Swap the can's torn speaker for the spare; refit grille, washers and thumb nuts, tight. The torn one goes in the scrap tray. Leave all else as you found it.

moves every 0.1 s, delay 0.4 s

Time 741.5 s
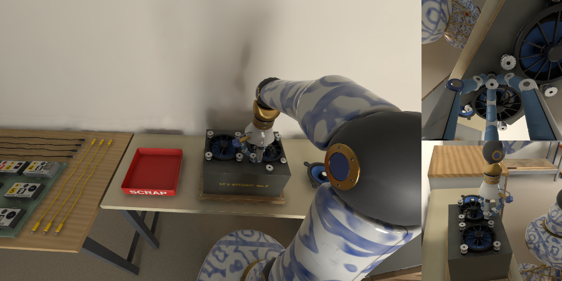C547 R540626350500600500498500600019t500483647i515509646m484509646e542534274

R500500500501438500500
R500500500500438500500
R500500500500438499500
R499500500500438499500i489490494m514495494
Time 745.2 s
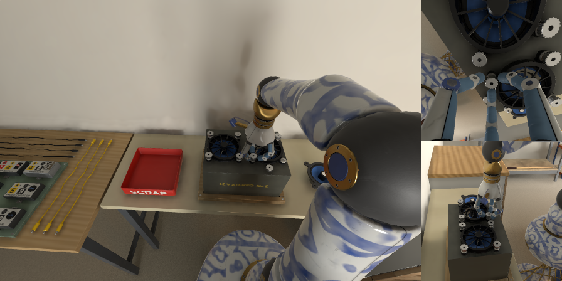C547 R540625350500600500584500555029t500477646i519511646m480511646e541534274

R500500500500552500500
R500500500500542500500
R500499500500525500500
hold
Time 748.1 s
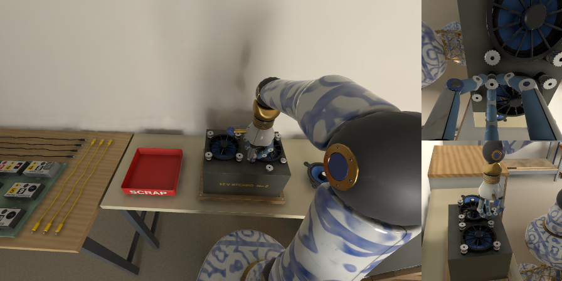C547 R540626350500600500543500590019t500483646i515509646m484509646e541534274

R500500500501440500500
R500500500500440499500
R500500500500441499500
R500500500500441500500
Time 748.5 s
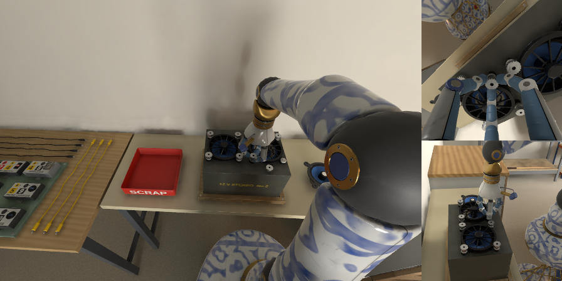C547 R540625350500600500459500591019t500483646i515509646m484509646e542534274

R500500500500440500500
R500500500500440500500
R500500500500441500500
R500500500501442500500
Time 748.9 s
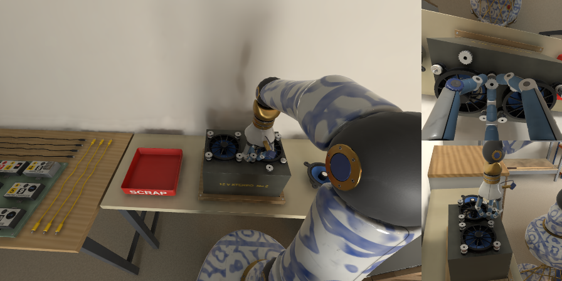C547 R540625350500600500408500538019t500483646i515509646m484509646e542534273

R500500500501448500500
R500500500500458500500
R500500500500475500500
hold
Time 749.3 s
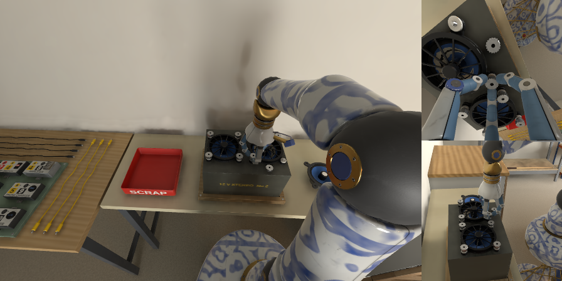C547 R540625350500600500411500454019t500483646i516508646m485509646e542534274

Rt500508496i490494495m510494495
Rt500506497i493495496m508495496
hold
R500499500
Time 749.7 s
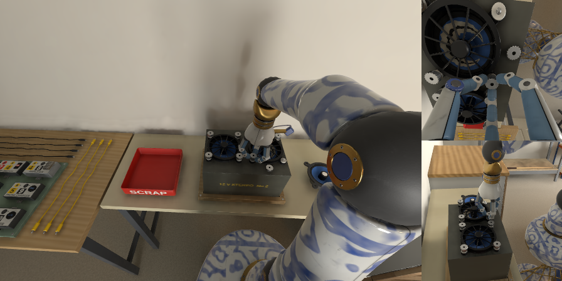C547 R540625350500600500454500411019t500483646i516508646m485509646e542534274

R500497500
R500493500
R500490500500501500500
R499490500500508500500
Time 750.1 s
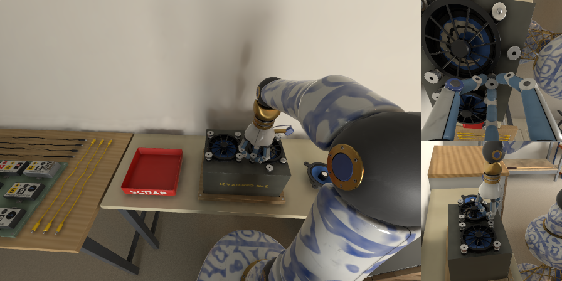C547 R540625350500600500454500411020t500482646i516508645m485509646e542534274

R497492499500517500500
R493495498500532500500
R489498497500545500500t500507497i491496496m509495496
R486500496499552500500t500509497i490495496m510494495
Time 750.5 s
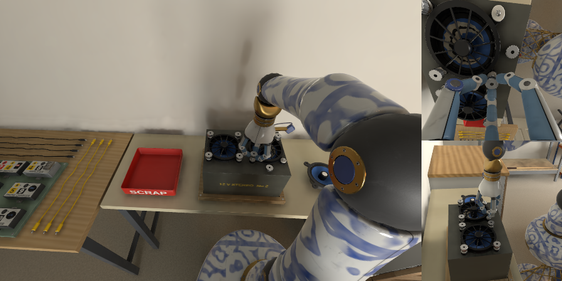C547 R540622350500600500452500412020t500482646i516508646m485509646e542533273

R483500495499554500500t500510496i489494495m511493494
R478500494500555500500i488493494m512492493
R475500493500555501500
R473500492500556501500
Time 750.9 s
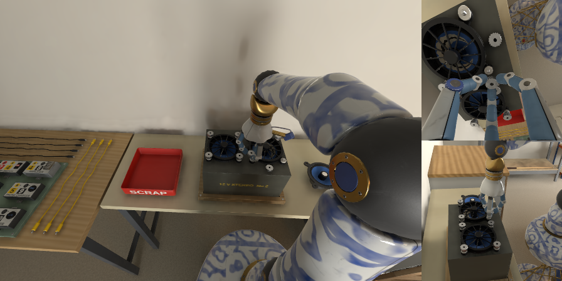C547 R537621349500600500415500447020t500482646i516509646m485509646e541533271

R474500492499556501500t500510495m512493494
R476499493499555501500
R479499494500555500500
R484500495500555500500
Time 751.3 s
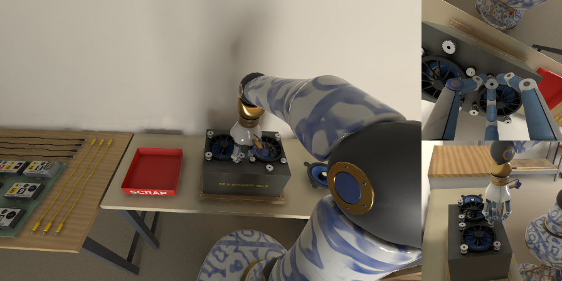C547 R527621346500600500403500524019t500483646i515509646m484508646e540533270

R487500496500552501500
R491502498500542501500
R494505499500530501500
R497513499500516500500
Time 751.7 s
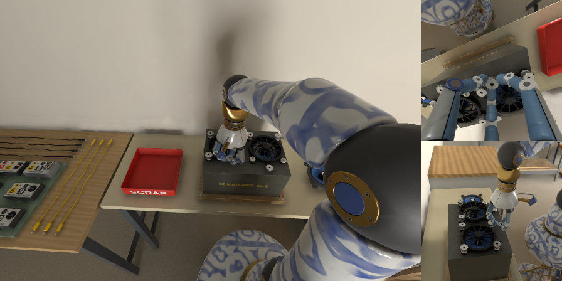C547 R518621343501600500450500587019t500483646i515509646m484509646e539533269

R500520499500506500500
R500519500t500508496i491493495m511495494
R500514500t500506497i493494496m510496495
R500509500m509496496
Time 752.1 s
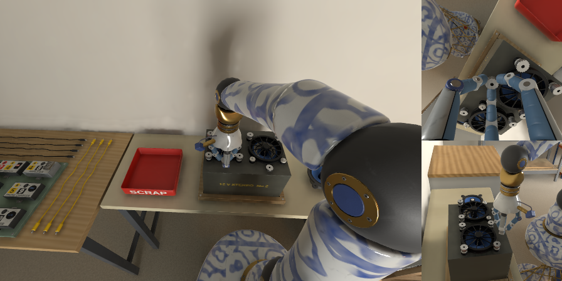C547 R514622343500600500503500600019t500483646i515509646m484509646e538533269

R501505500m508495496
Ri492496496
Rt500507497i491495496
Rt500508497i490494495m510494495
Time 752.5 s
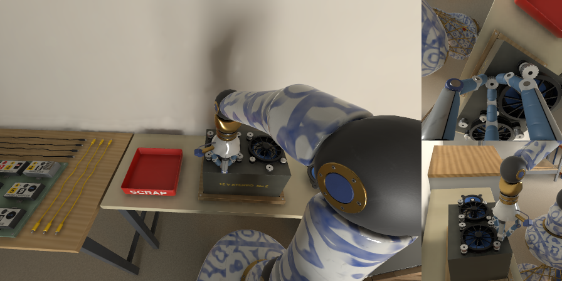C547 R514629342500600500505500600019t500482646i516508646m485509646e538533272

Rt500509496i488493494m511493494
Rt500507497i491495496m509494496
Rt500502499i497498499m503498499
Rt500499500i501500500m500501500
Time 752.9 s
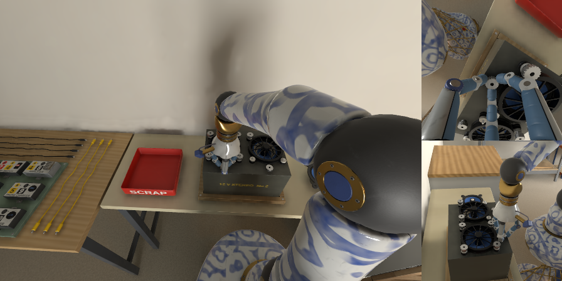C547 R514631342500600500505500600019t500483646i516508646m485509646e538533272

Rt500498500i501501500m499501500
R500500500t500498500i502501500m498501500
R500495500t500498500i502501500m498501500
R500488500t500497500i503502500m497501500
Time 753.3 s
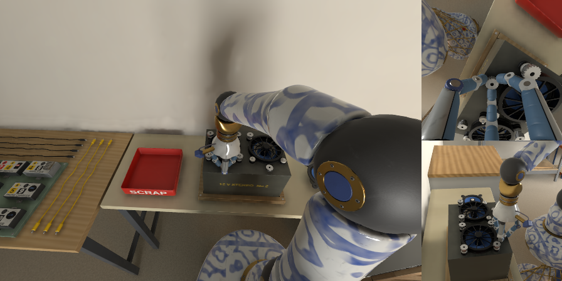C547 R514630342500600500505500600020t500482646i516509646m484509646e538533272

R500481500t500497500m497501500
R500478501500501500500t500497500
R502483502499509500500m498501500
R504491505499519500500
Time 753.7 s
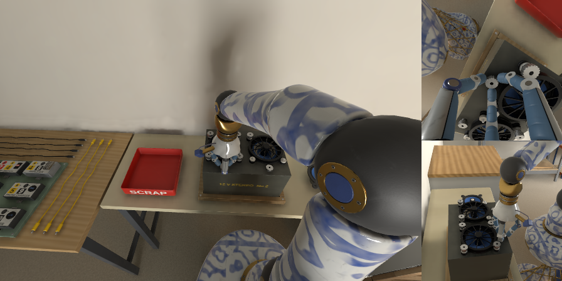C547 R514629342500600500505500600025t500479646i519510646m482511646e538533272

R508497510500534500500
R511499516500547500500
R516500521500554500500
R520500526500556500500i501501500
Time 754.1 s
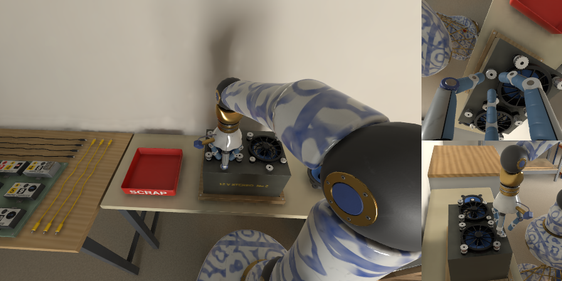C547 R515622343500600500514500599031t500476646i521511646m480512646e538533269

R524500529500557500500
R526500532500557500500
R527500534501558500500
R526500533501557500500
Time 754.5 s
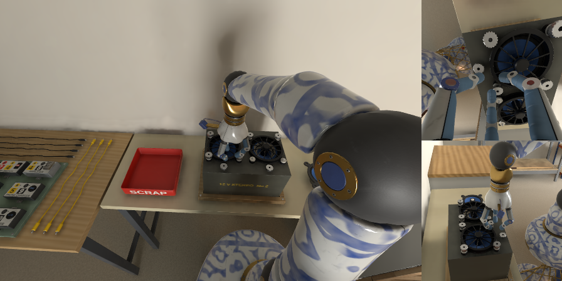C547 R519621349500600500566500575032t500476646i521511646m479512646e539534274

R524500530500557500500
R522500527500557500500
R518500522500555499500
R514500517500552499500
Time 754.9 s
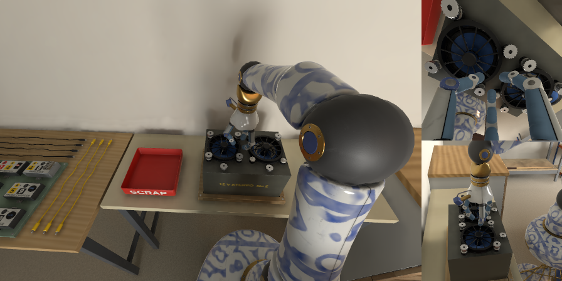C547 R529621362500600499600500501032t500476646i522512646m479512646e540536284

R509500512501540499500
R505500507501527500500
R502500503500514500500
hold
